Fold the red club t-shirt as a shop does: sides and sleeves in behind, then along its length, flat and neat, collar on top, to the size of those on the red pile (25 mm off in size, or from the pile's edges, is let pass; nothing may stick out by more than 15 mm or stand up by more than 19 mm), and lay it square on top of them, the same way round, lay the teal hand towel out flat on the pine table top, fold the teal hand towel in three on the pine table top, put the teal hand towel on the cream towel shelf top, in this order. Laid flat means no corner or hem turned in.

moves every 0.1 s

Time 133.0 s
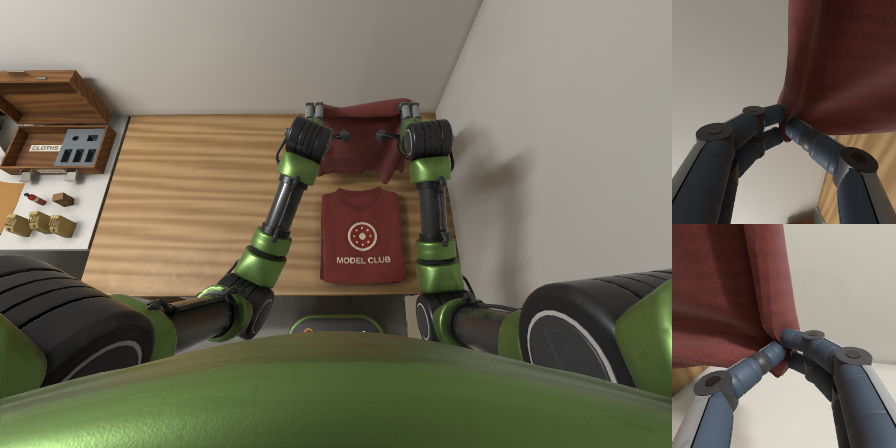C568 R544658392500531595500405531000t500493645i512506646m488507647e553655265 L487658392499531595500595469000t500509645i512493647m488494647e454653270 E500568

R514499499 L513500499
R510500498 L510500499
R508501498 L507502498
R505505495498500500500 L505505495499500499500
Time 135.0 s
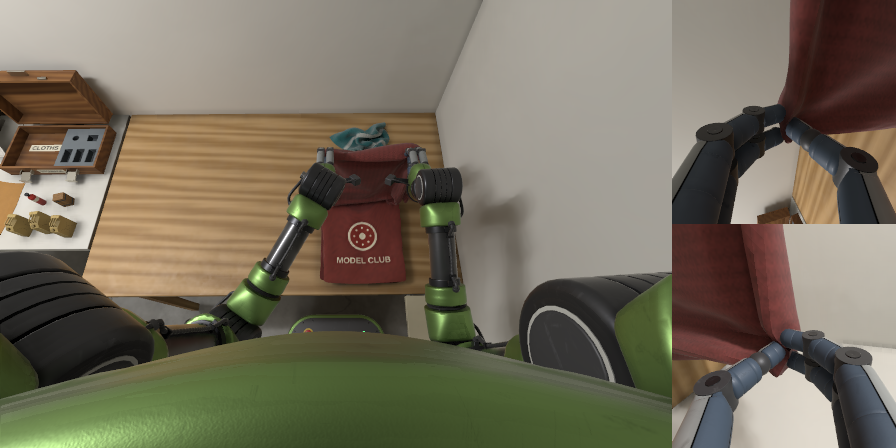C568 R550675370499541591500409541000t500493645i512505646m488507647e556656242 L493675369499541591500591459000t500509645i512493647m488494647e448656254 E500568

R499517482497500499500 L498516482497500500500
R499516483497500499500 L499516483497500500500
R499516483497500500500 L499517483497500500500
R500516483497500500500 L500516483497500500500
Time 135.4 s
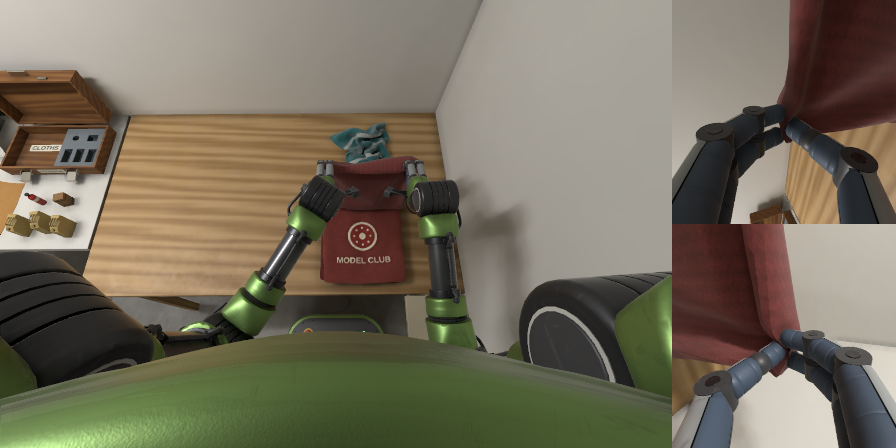C568 R550681364500544590499410544000t500493645i512505646m488507647e556655237 L492682364499544590500590456000t500509645i512493647m488494647e445656251 E500568

R500516483497500500500 L499516483497500500500
R500516482497500500500 L499515482497500500500
R500515483497500500500 L500515483
R500515482497500500500 L500515482497500500500
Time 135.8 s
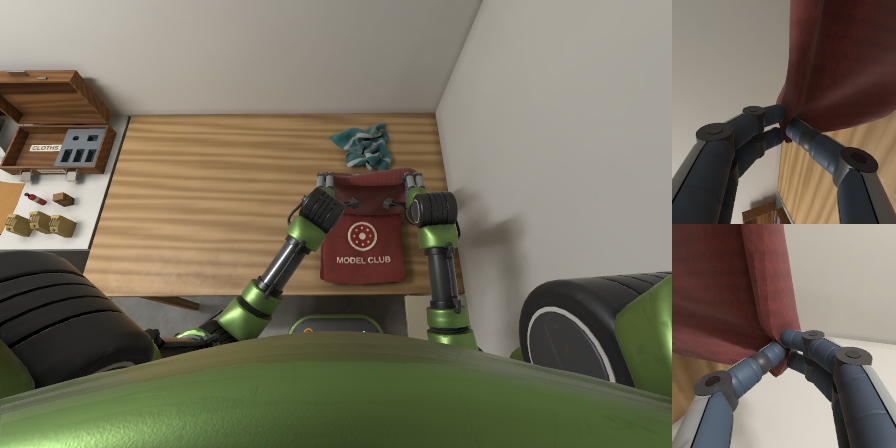C568 R550687358500547588500412547000t500493645i512505646m488507647e556654232 L492687358499547588500588453000t500509645i512493647m488494647e443656247 E500568

R500515483 L500516483497500500500
R500515483497500500500 L499516483497500499500
R500515483497500500500 L499516483497500499500
R500513484497500500500 L500514484497500500500
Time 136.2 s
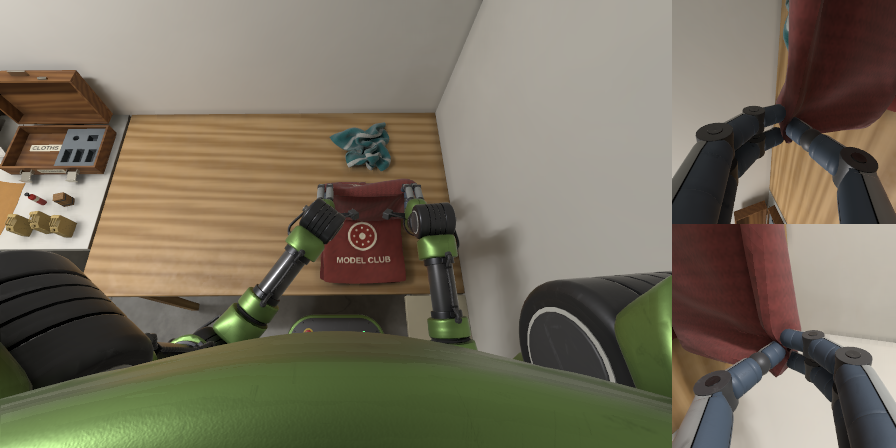C568 R550693353500550586500414550000t500493645i512505646m488507647e557653227 L492693352499550587501587450000t500509645i512493647m488494647e440656244 E500568

R500513485 L500512486
R500510489498500500500 L500510488498500500500
R500508491 L499507491
L500504495
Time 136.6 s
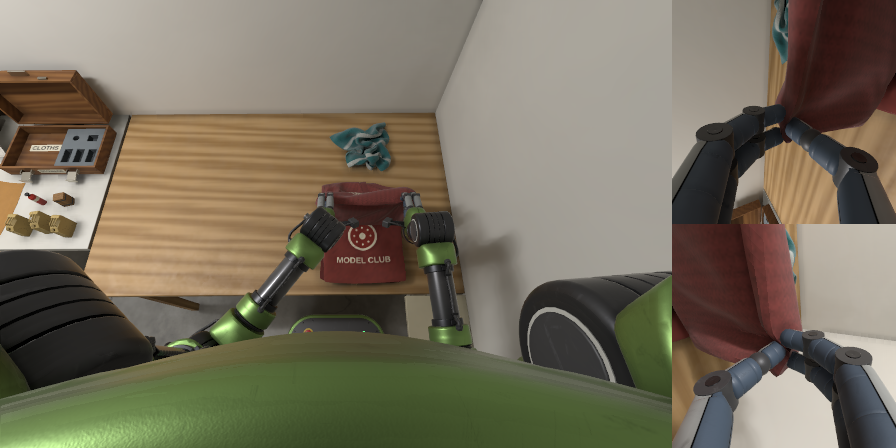C568 R550697349500552585500415552000t500493645i512505646m488507647e557653224 L493697348499552585501585448000t500509645i512493647m488494647e439656242 E500568

hold
L500500499
hold
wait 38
R500500498 L499500498
